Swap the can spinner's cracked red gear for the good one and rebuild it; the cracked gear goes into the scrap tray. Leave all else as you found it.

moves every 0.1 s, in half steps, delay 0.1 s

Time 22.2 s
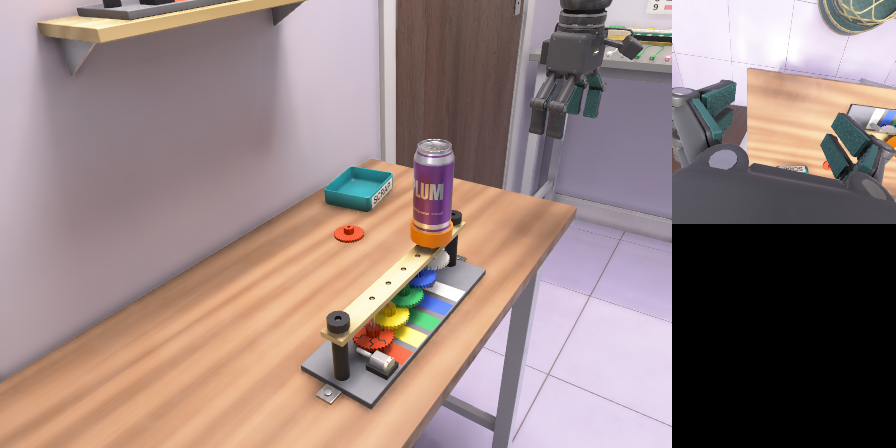C530 R589573450501600500428500431112e614466342

hold
R499484498
R499458496500498500500
R493428492500492500500
R485408484500486500500
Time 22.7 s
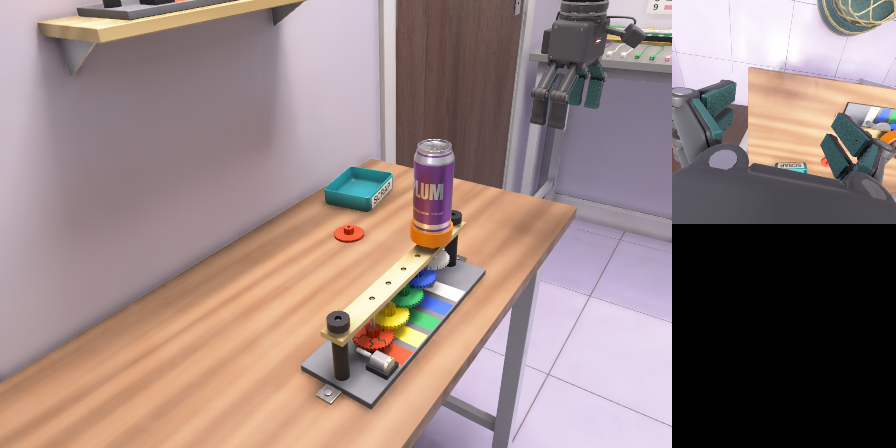C530 R588564449500600500430500429112e616465339

R473404474500476500500e524488463
R459408462500462500477e526488462
R444424451500452500500e519492460
R457456461500462500500e501498470
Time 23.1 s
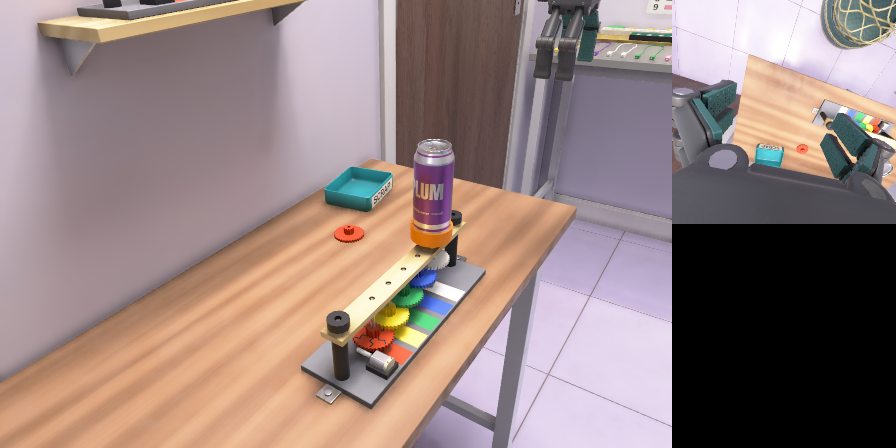C530 R580545441501600500451501413096e621462331

R480486482500482500500e494502485
R495500498498496501500
hold
hold
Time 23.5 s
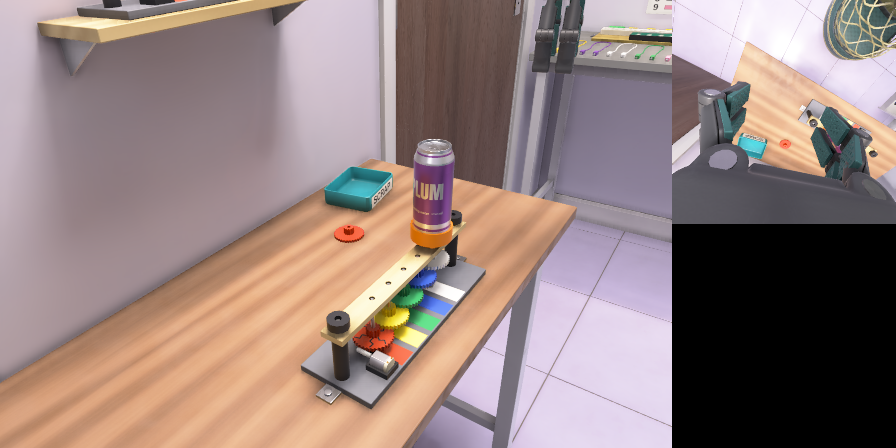C530 R577543439500600500458500409089e620463329

R499500498
hold
hold
R497502499500498500500
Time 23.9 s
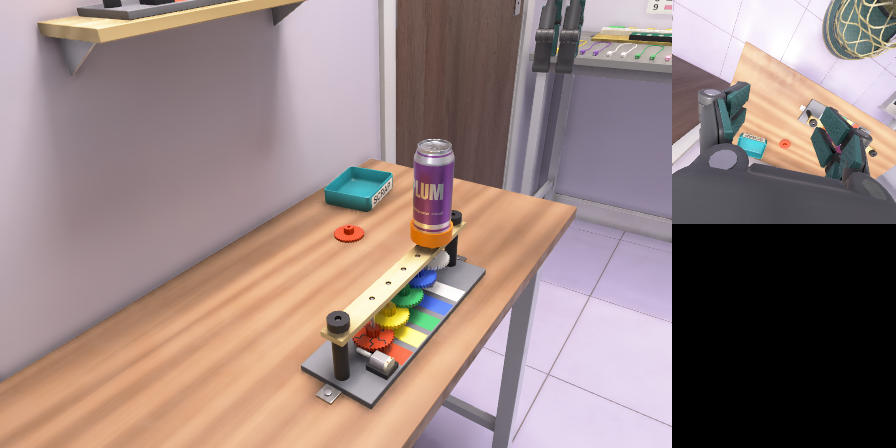C530 R577543439500600500458500409089e620463329

R491508495497494499500
R483516490496488495500e507498517
R475522486493482494500e515496526
R467526481491478495500e518496534
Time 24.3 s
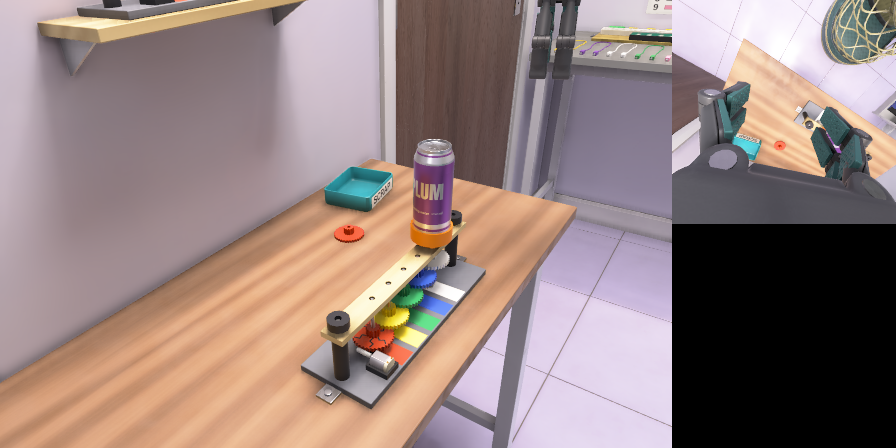C530 R574546437503600497466498406089e622462332

R458528476491472495500e520496539
R453528469491466495500e525496546
R449526464490462496500e527498552
R447524459490460496500e529500557
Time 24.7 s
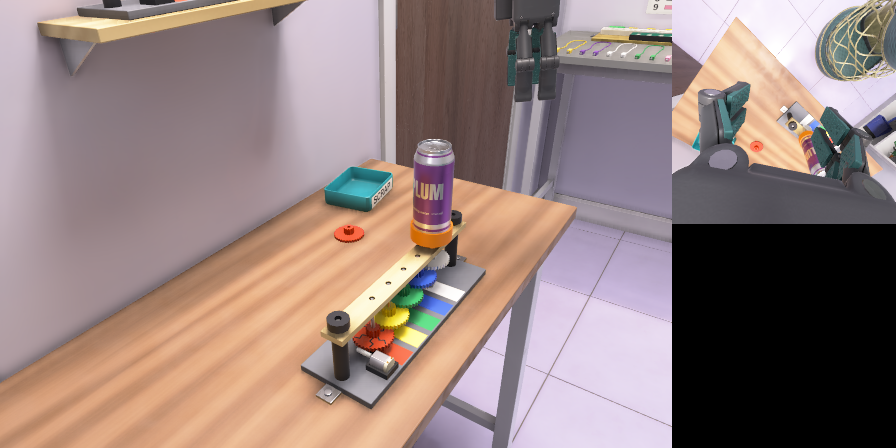C530 R564552431509599492489493401089e627462342

R445518455490456497500e535500561
R444510451493454499500e539502564
R443500449494452502500e539504566
R445492449495452504500e540506564
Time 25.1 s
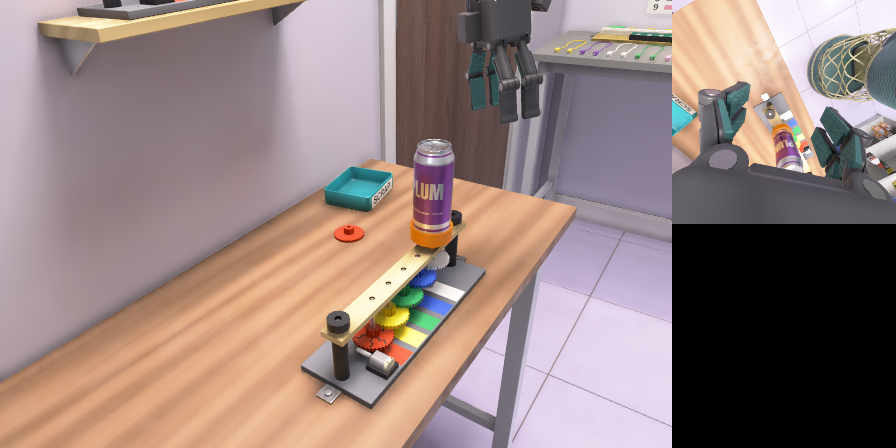C530 R551555421514599490524487404089e634462355

R450482449496454506500e540510564
R455474451499456507500e542512563
R458466454500458511500e541512559
R464460458501462513500e539512555
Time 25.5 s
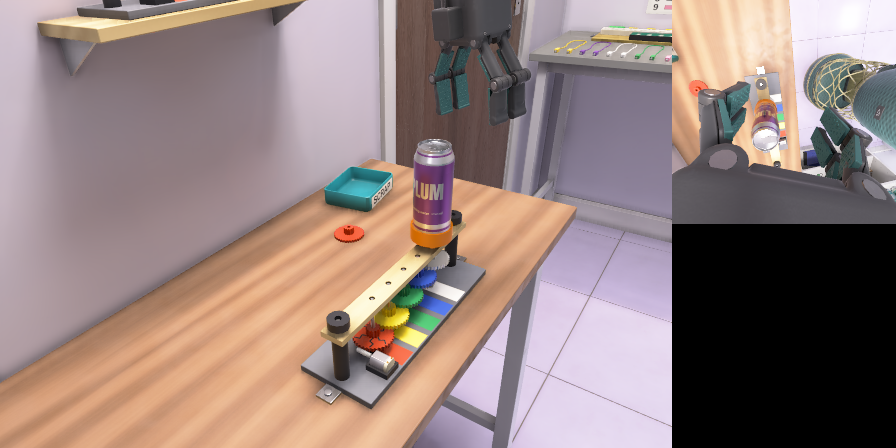C530 R541549410512599494555489417089e643464367

R470458462503466512500e535512551
R477460468502470510500e533514545
R481460473502476510500e528514538
R485464478502480510500e525512531
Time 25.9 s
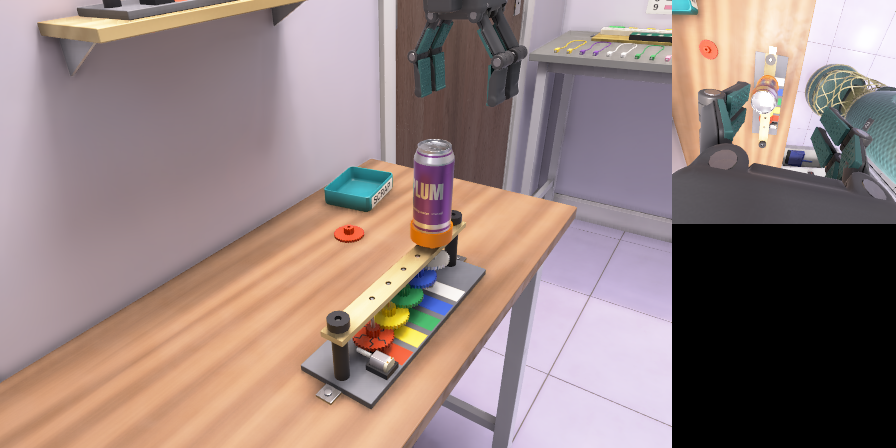C530 R535540403505600498573495432089e649467377

R491470484503484507500e520508524
R494480490502490506500e514506518
R495488493500494504500
hold
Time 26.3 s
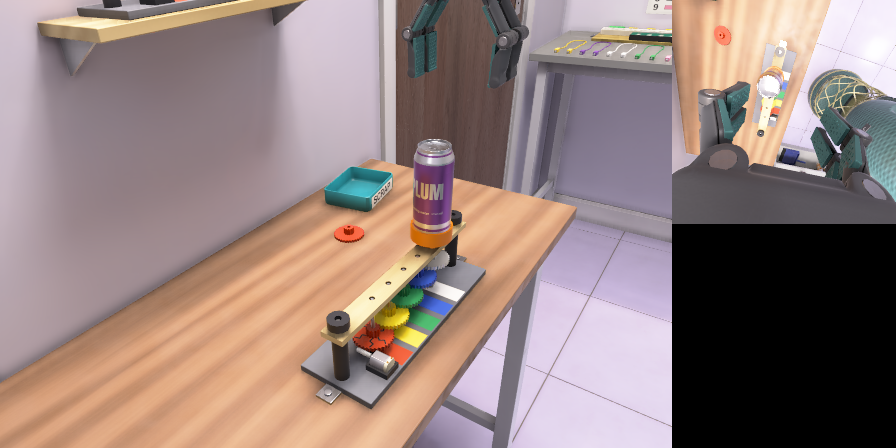C530 R534535401500600500579500439089e653468381

R499498498500500500500
hold
hold
R494522507
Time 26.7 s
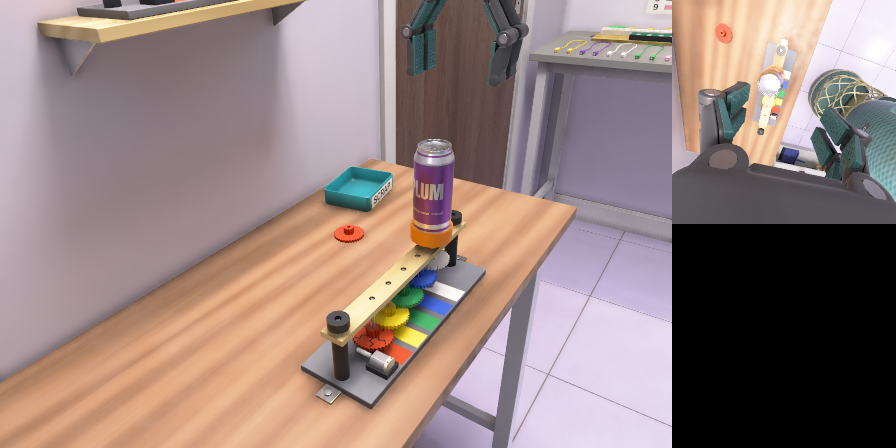C530 R534535401500600500579500439089e653468380

R487546511
R480572519
R477584522500500500484
R481588518
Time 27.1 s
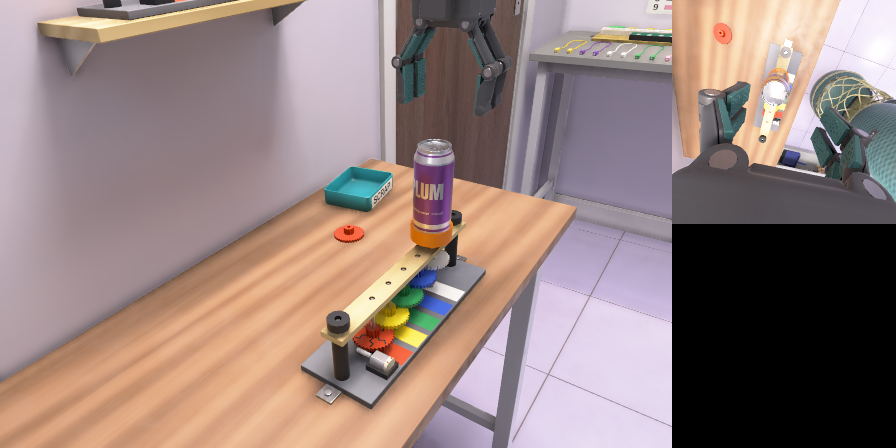C530 R530549404500600500579500439088e647471385

R487582511
R495570504
R498556501
R500540500
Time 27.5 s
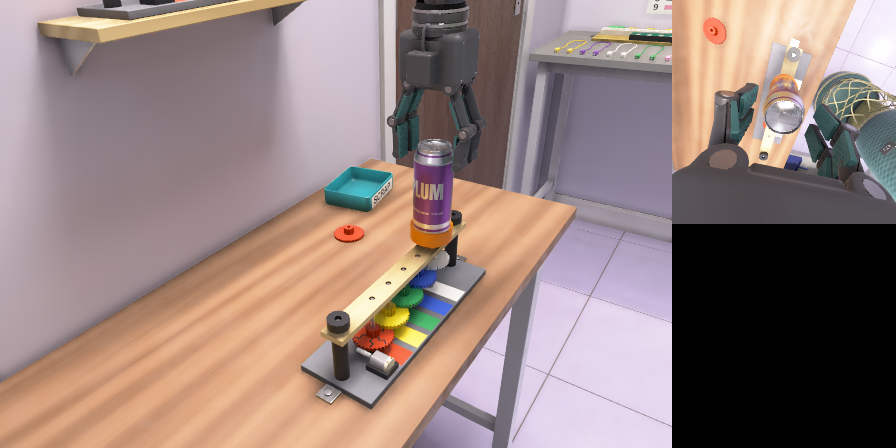C530 R528565406500600500579500439073e643473388

R500524500
R501510497
hold
R500500500
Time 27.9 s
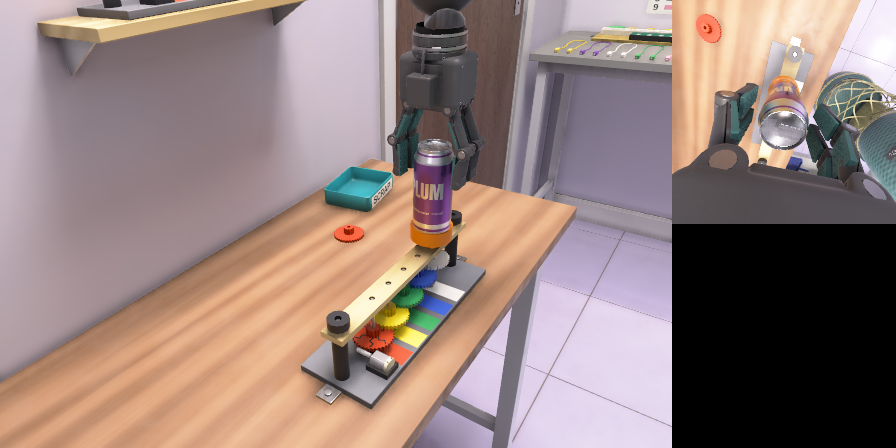C530 R529568406500600500579500439073e642474389

R500500500500498500475
hold
hold
hold
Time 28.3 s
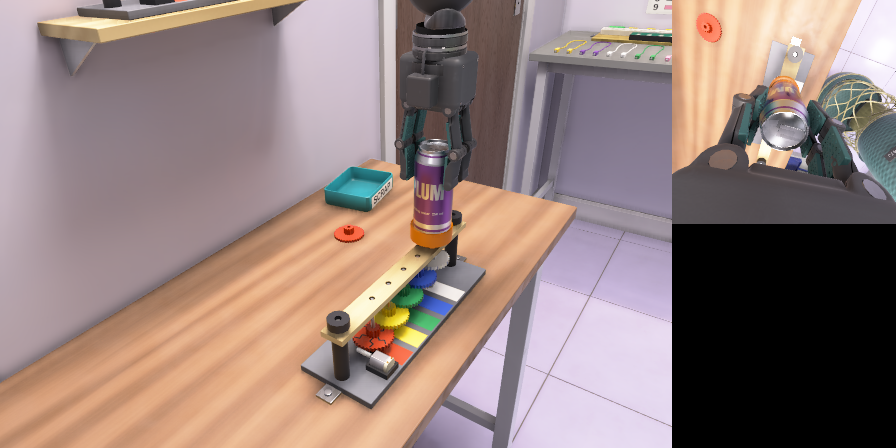C530 R529568406500600500580500440050e642474389

hold
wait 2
R500488500
R500476500
R500468500
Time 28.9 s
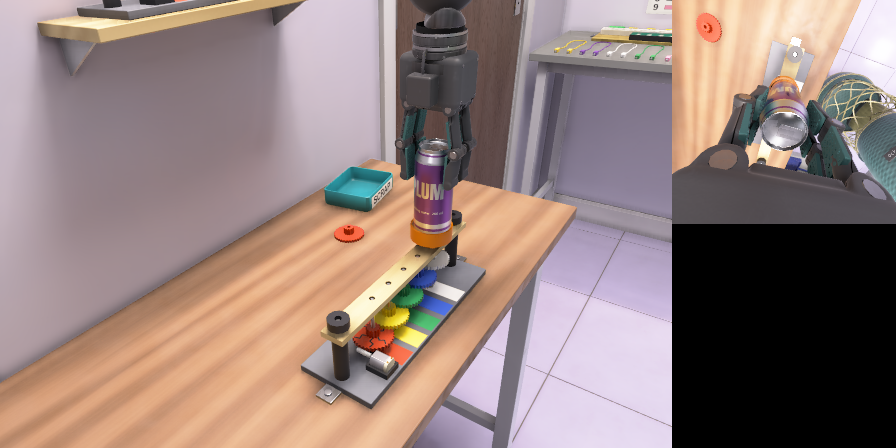C530 R529567406500600500580500440050e643473388

R503468501
R515470516
R529474536e535504516
R548482556e547510526
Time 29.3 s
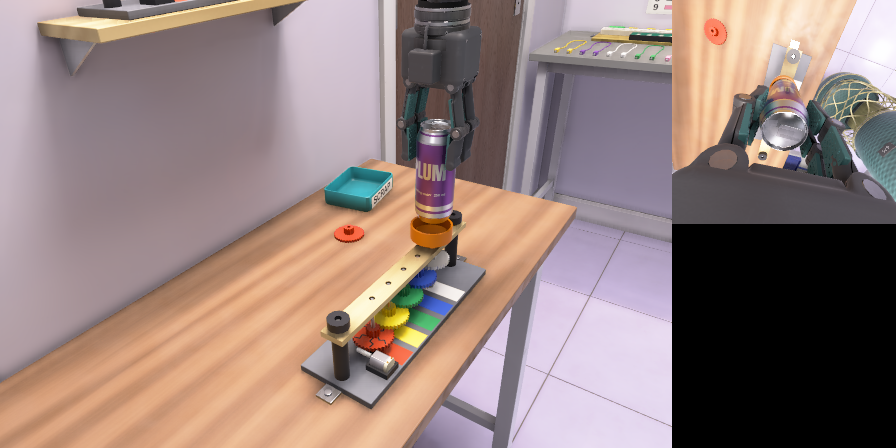C530 R531560408500600500580500440050e647473389

R560492571e557512529
R567496577e559514530
R565500577e557514529
R562516574e550518529
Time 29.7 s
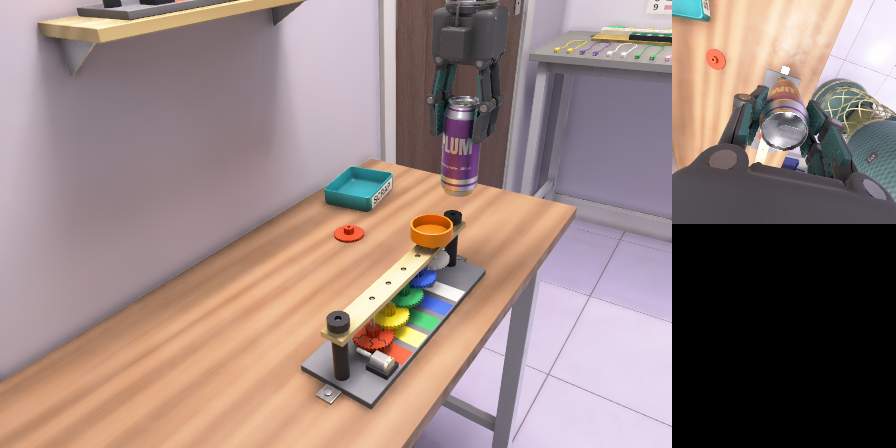C530 R544558424500600500580500440050e660476396

R559534571e545522532
R550554562e535524533
R541572548e523524532
R529588534e510524530
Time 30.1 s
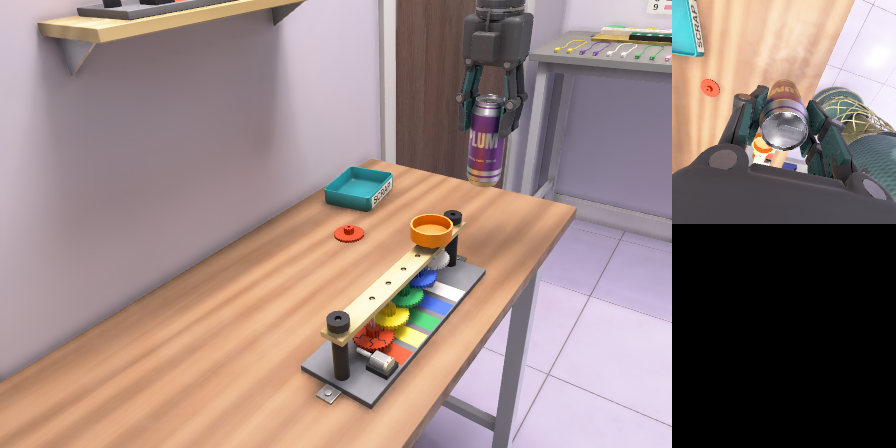C530 R556567438500600499580500440050e668482403

R518592523e498522529
R511590513e491518525
R504580505e487516522
R500556500e489512515
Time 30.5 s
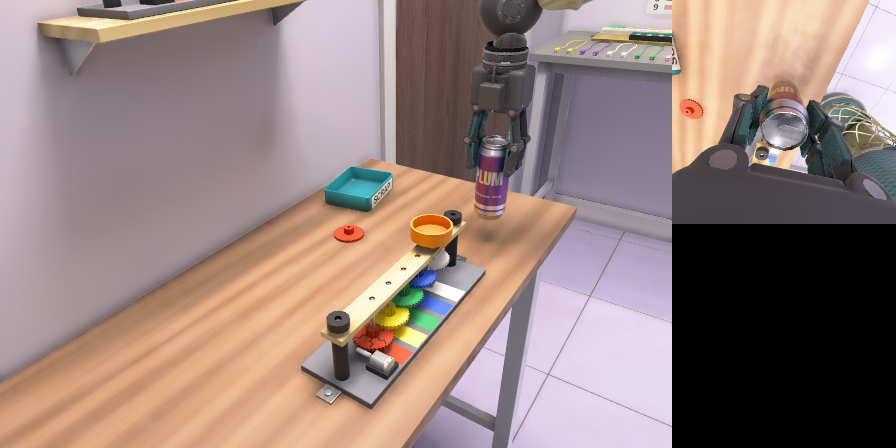C530 R560587443500600500580500440050e667486409

R499532498
R501516497
R500512500
hold
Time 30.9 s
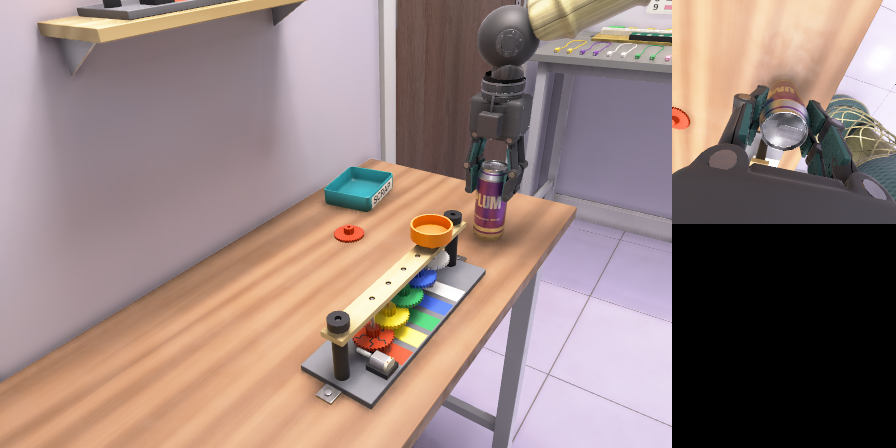C530 R560594443500600500580500440050e665487410

R500508500
hold
R500508500
hold
R500504500
R500502500500500500523
R500500500
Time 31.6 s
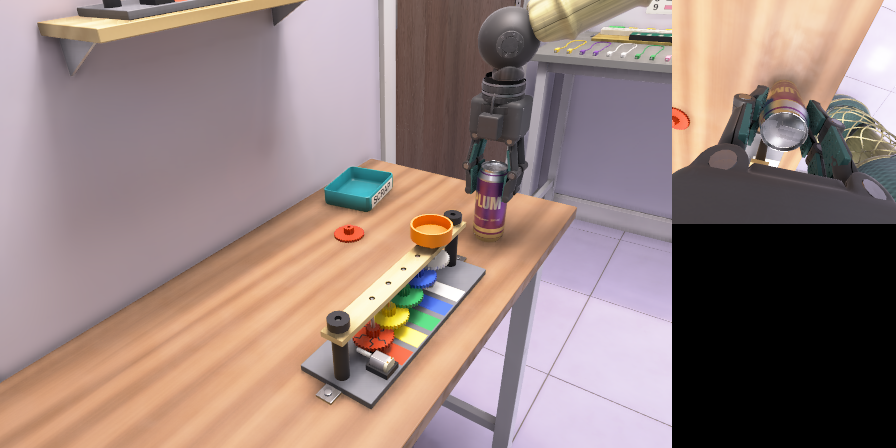C530 R560594443500600500580500440050e665487410

hold
hold
hold
hold
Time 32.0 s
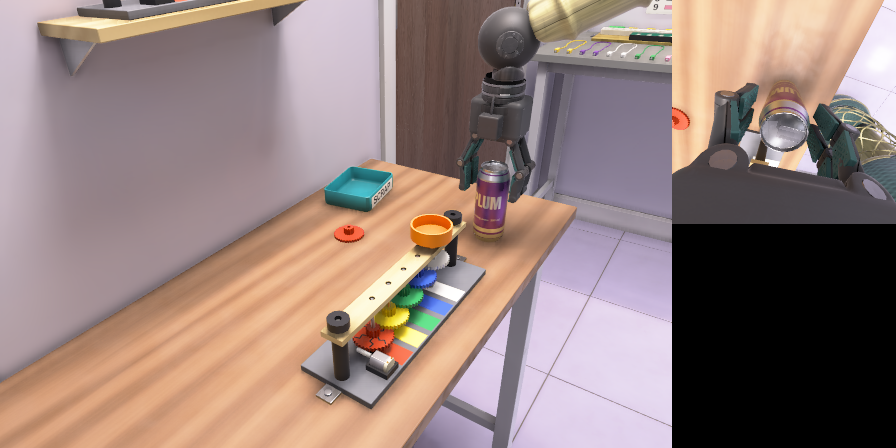C530 R560594443500600500580500440073e666487410

R500478500
R500456500
R499440498
R496440495
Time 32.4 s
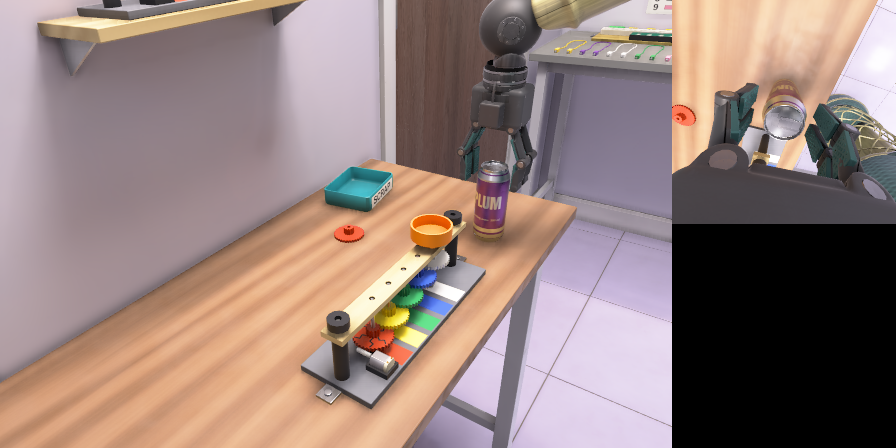C530 R560586443500600500580500440073e668485408

R481454480
R467468459500500500503
R447480437e460482480
R435488423e445482477
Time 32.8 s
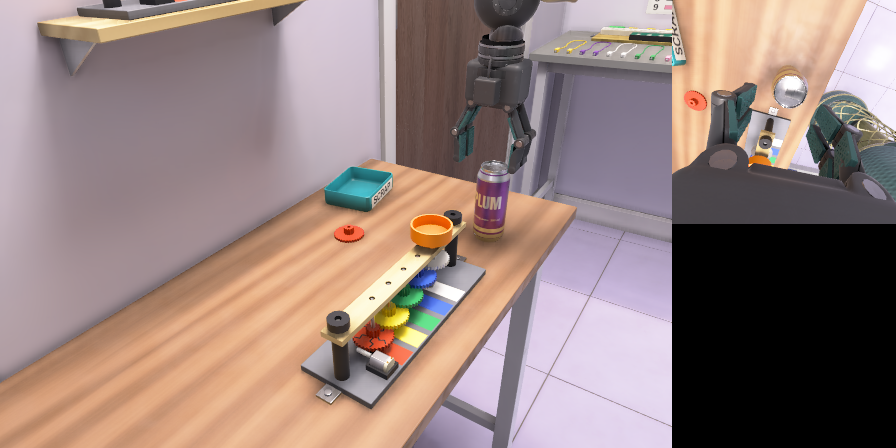C530 R553578435500600500580500440076e663481404

R431498418e438482473
R430502416e437484471
R431506418e433488473
R432516422e431492474
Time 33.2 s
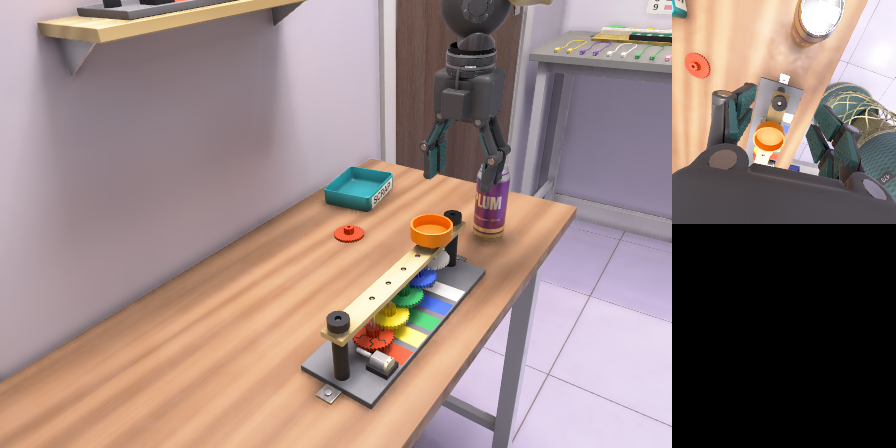C530 R538578417500600500580500440076e649478397

R443536432e436498480
R458550448e444504490
R478552472e462510502
R493542492
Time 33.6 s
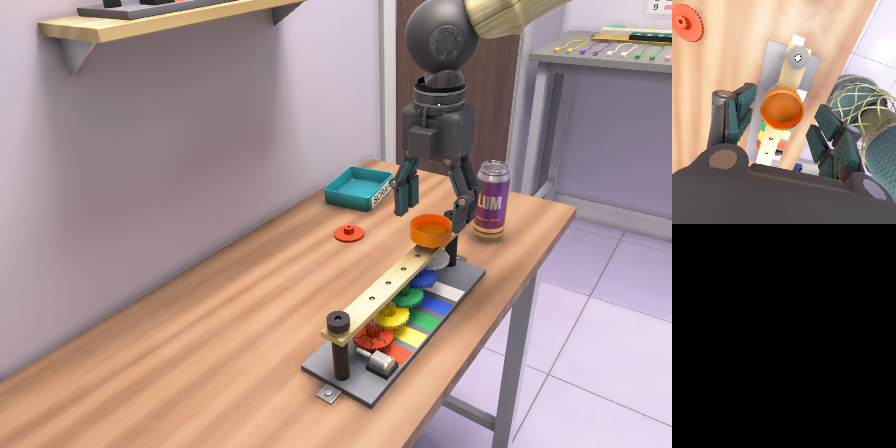C530 R529588406500600500580500440076e637478394

R500528500
R501518502
R500510500
hold
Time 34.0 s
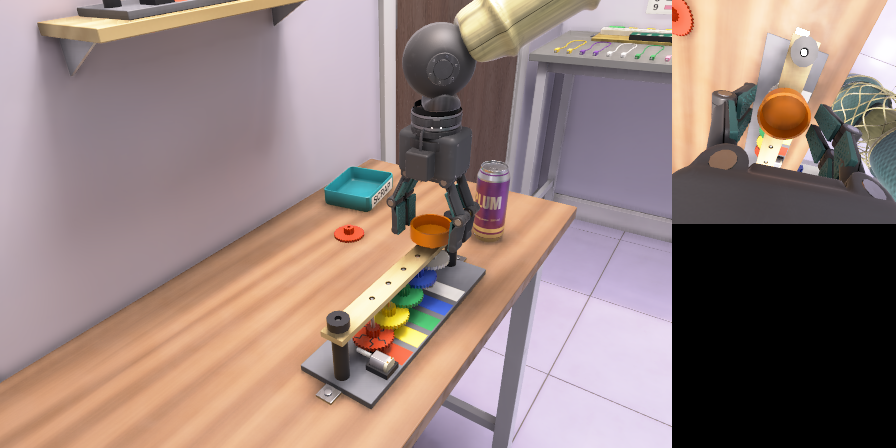C530 R528592406500600500580500440076e635479395

hold
R500498500500500500460
R500498500500500500460
R500500500500500500460
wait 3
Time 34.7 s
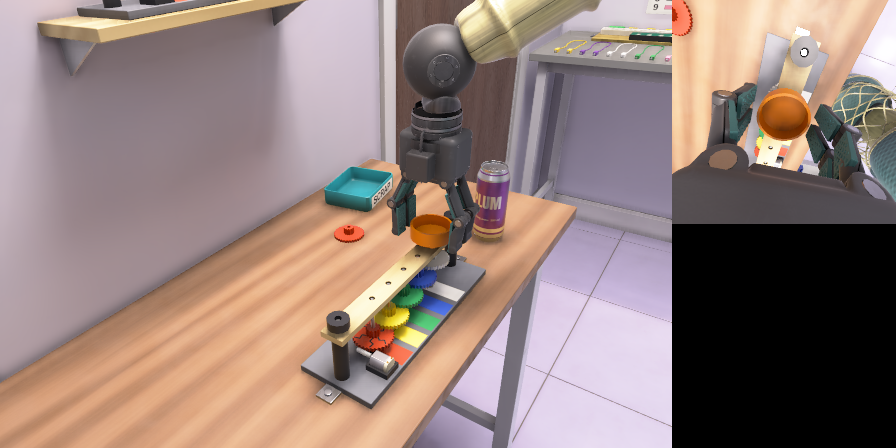C530 R528592406500600500580500440074e635479395

R500498500500500500460
R500500500500500500490
R500500500500500500490
R499500498500500500490
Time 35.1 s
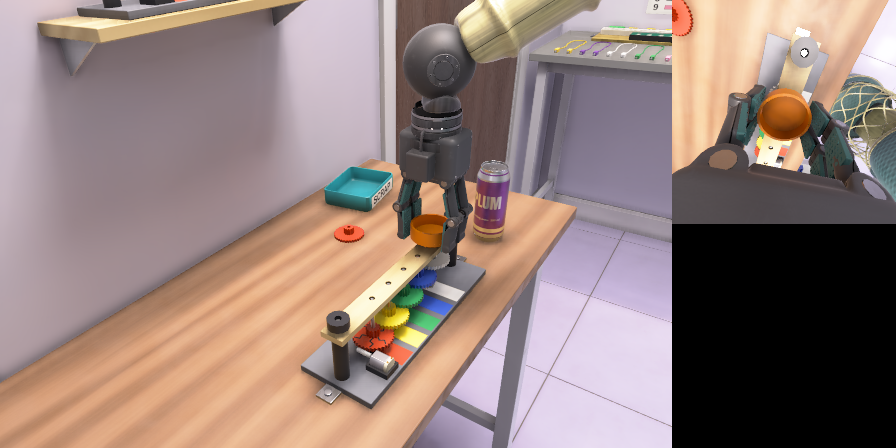C530 R528592406500600500580500440056e635479395

hold
hold
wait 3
R500486500
R500474500
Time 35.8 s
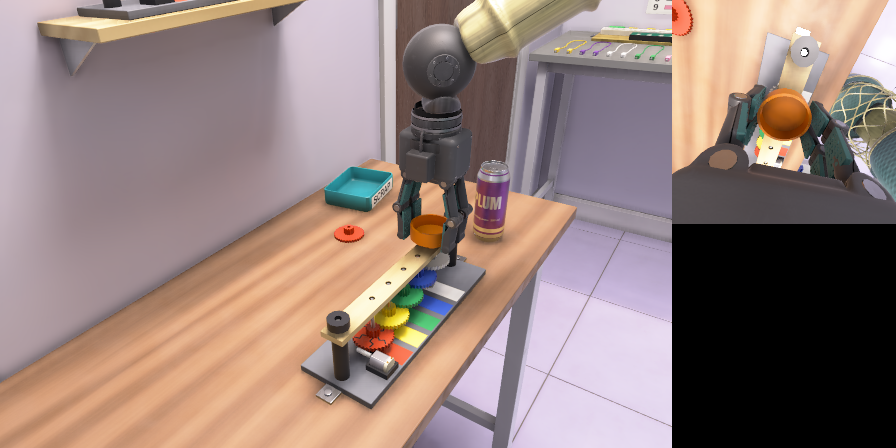C530 R528591406500600500580500440056e636479395

R502468499
R500470500
R499464498
R501468502
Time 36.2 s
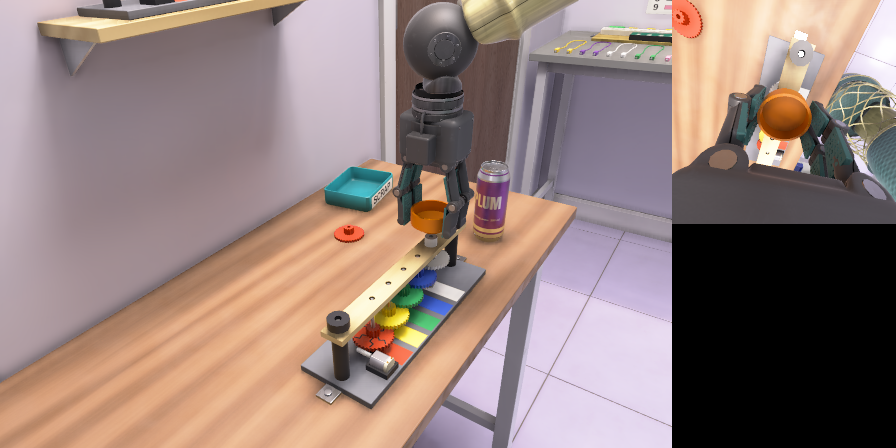C530 R529585406500600500580500440056e638477394

R501470523
R502474549
R505482578
R506492597
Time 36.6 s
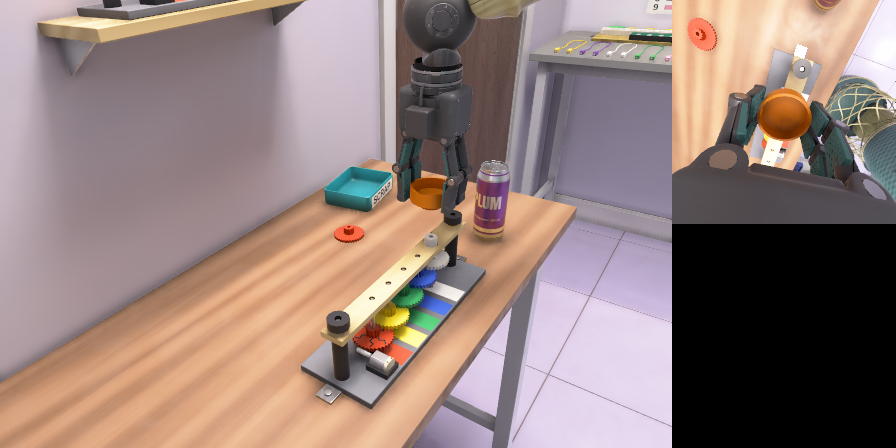C530 R529579416500600500580500440056e641479397

R507508603
R507526598
R505550584
R505574567e485538543
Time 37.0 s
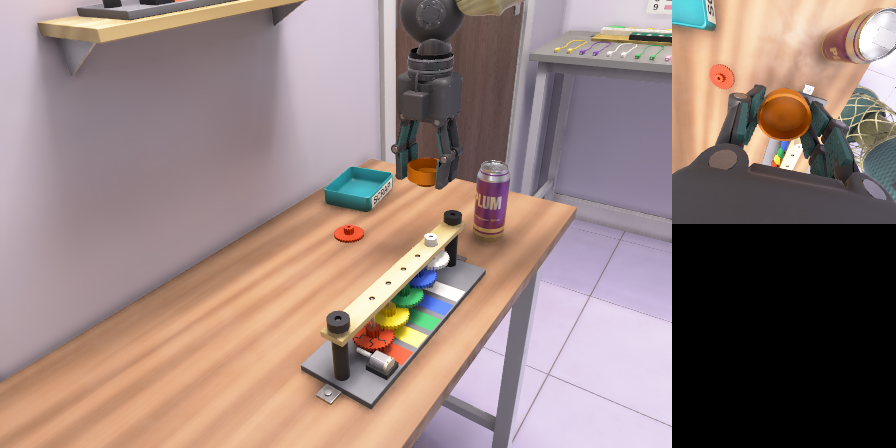C530 R531584437500600499580500440056e640486406

R503594544e480538540
R500600528e475536534
R501596513e474532526
R501584504e476526520
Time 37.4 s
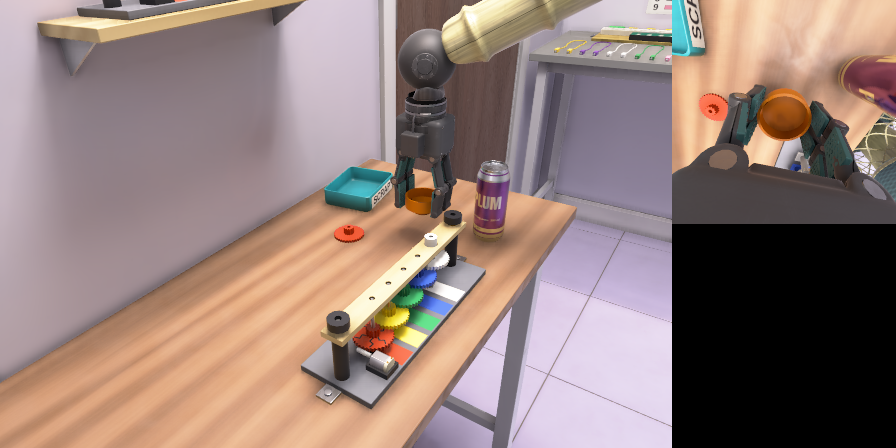C530 R531605444500600500580500440056e635494414

R501558502e482518514
R500532500e490510506
R499518498e493506505
R499512498e495504504
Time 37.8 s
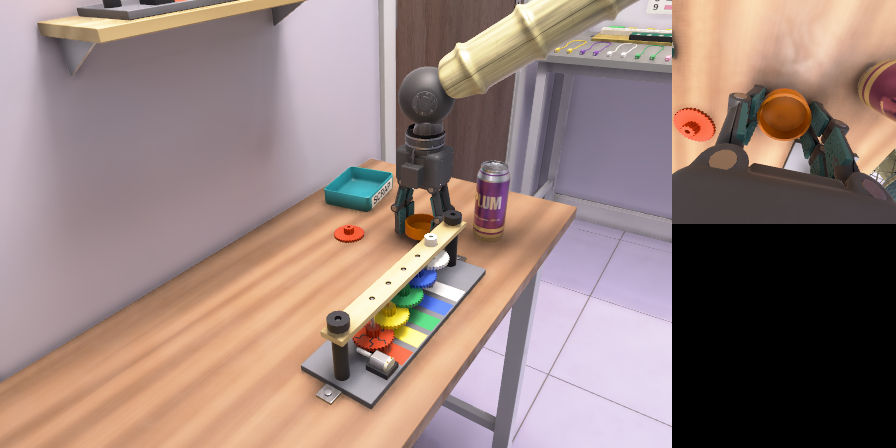C530 R531614444500600500580500440056e633497416

Re497504503
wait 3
R500506500
R500502500499500498519
hold
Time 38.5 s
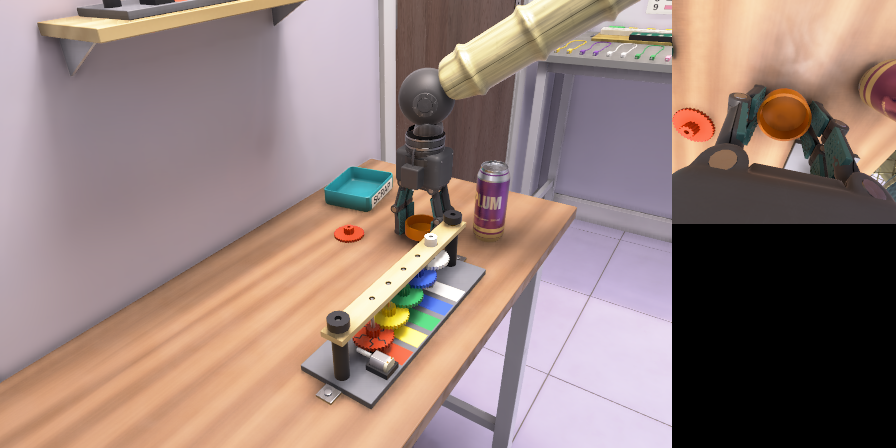C530 R531614444500600500580500440057e632497416

hold
R501496497
hold
hold
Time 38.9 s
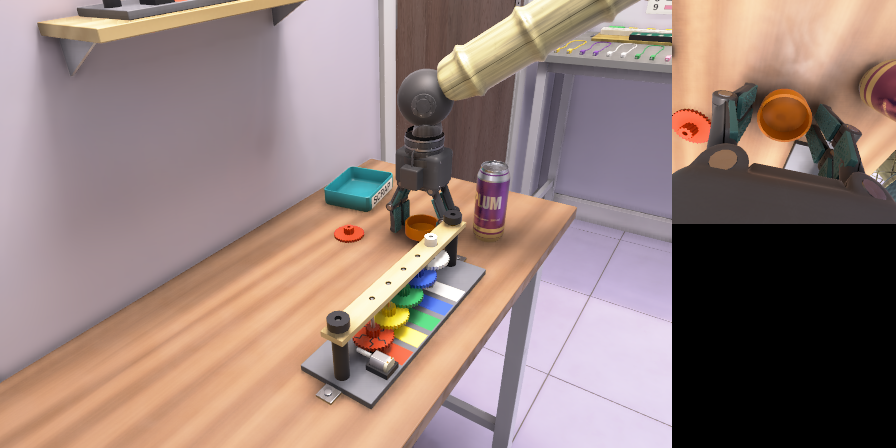C530 R531614444500600500580500440075e632497416

hold
R500474500
R499444498500502500500
R500416496501512502500
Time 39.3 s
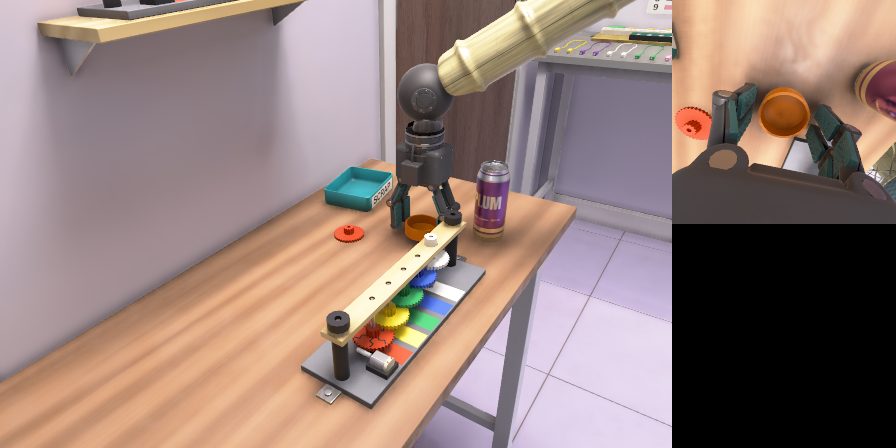C530 R531609444500600500579500439075e634495415

R501404493500528500500
R504408488500556500500
R505426481500580500466e497448432
R506450478499590498500e486452428
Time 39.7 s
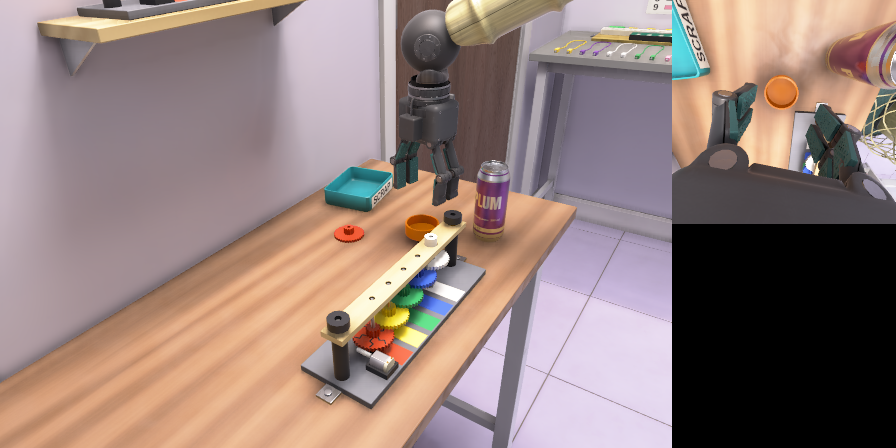C530 R532590442499600500550500413073e636484403

R506468478499592498500e475456426
R504482479500594500500
R506490478500594500500
R506496478500594500500
